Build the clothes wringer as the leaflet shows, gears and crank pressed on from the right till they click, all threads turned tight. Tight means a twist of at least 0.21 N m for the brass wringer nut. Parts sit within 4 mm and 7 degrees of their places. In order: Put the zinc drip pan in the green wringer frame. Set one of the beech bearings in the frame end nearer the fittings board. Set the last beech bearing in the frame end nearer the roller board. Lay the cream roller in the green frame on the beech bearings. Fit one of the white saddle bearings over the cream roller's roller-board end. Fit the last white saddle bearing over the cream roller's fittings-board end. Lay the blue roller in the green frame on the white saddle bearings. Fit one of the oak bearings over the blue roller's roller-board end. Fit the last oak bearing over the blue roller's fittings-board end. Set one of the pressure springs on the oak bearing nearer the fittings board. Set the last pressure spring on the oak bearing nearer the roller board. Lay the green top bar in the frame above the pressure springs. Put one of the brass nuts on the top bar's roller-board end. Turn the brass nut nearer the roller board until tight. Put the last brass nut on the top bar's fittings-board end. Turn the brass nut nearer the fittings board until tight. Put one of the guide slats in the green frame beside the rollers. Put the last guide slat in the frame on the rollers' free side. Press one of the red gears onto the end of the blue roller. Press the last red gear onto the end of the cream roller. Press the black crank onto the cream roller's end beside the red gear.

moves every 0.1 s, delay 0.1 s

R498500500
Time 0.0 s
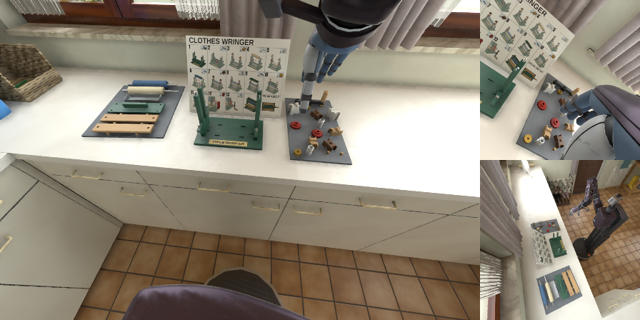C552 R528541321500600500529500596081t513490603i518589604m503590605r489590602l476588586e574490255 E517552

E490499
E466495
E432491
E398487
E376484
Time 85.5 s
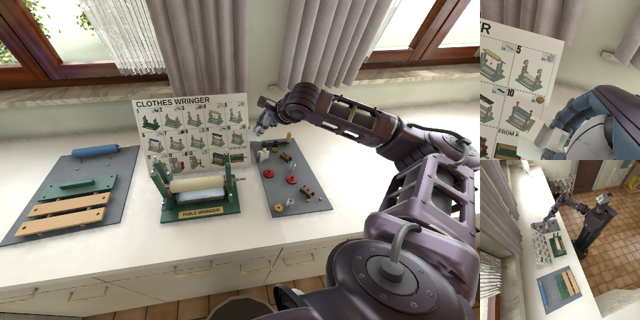C546 R510582363458591501501500600020t512524604i519557605m504556605r491535547l482535542e585559309 E472546

R444486482500466501500
R447492483501465501500
R450497484501465501500
R451499484501465500500
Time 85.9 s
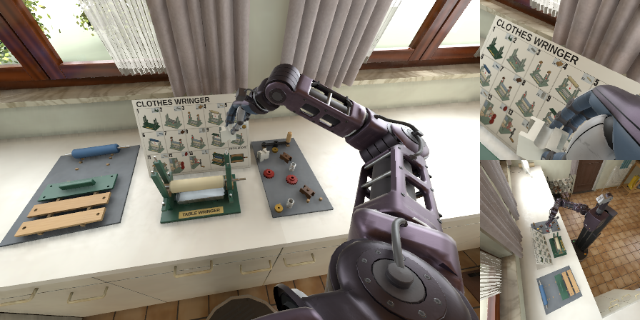C546 R489577356462591482456499590020t512524604i519557605m504556605r491535547l482535542e572562318 E472546

R451500484500465500500
R450500483500465500500e455502519
R450500483500465501500e454494517
R450500483501465501500e452486515
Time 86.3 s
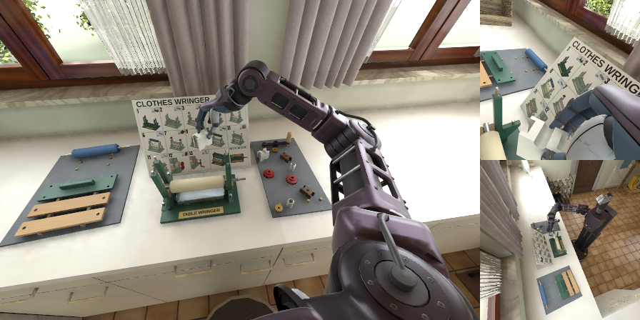C546 R470577349474590466420500560020t512524604i519557605m504556605r491535547l482535542e555563326 E472546

R450500482501465501500e447481513
R451500482501466500500e443478509
R453499483501467500500e438477505
R455500483501468500500
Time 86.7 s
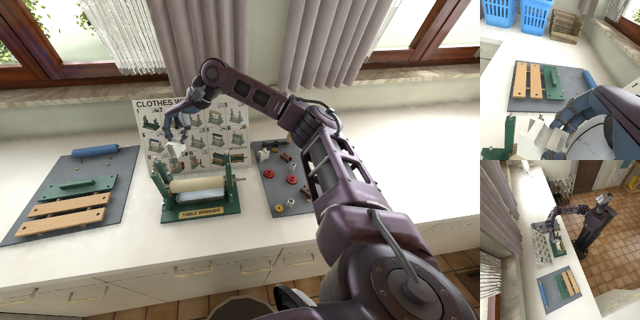C546 R451577343491590458402499518020t512524604i519557605m504556605r491535547l482535542e532555330 E472546

R462503486501473501500
R471509489501480501500
R484516493501489501500
R494521496501495500500
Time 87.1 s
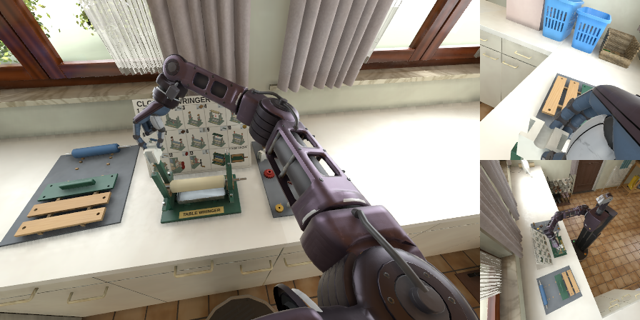C546 R439579338505591458401498484020t512524604i519557605m504556605r491535547l482535542e513554328 E472546

R500516499
hold
hold
R499500498
